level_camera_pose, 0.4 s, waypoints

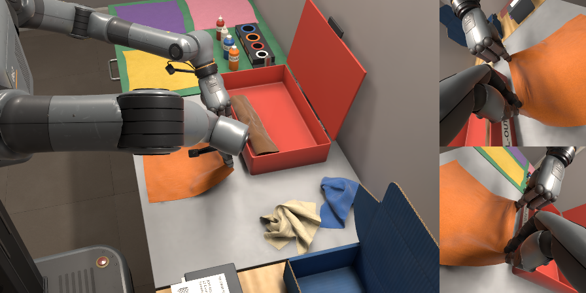R 29 900 822, 13 99 2, -7 -2 100, 0, tips 14 37 124, 24 50 125, 6 45 63, -14 43 56. L -5 901 965, 13 99 2, -41 3 91, 0, tips 13 -41 123, 24 -48 124, 6 -45 63, -14 -43 56. Base. Camera 971, 0 72 69, 100 -1 0
R507725455513599502493498600000t500500500i500500500m500500500r500500500 L499725491513599502459503591000t500500500i500500500m500500500r500500500 B500500500

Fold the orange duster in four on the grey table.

R508724456514599502493499600000t503512496i499487494r500499501 L500725492514599503459503591000t505488496i499509496r500501500
